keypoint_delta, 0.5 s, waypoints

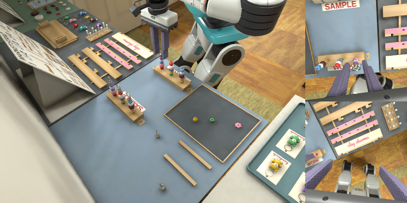R -93 303 841, 0 100 0, -18 0 98, 128. L -7 463 629, 0 100 0, -70 0 71, 34. Base. Camera 565, -6 77 64, 100 8 0

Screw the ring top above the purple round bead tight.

R500500501 L500500500514500487487500514 B501500500
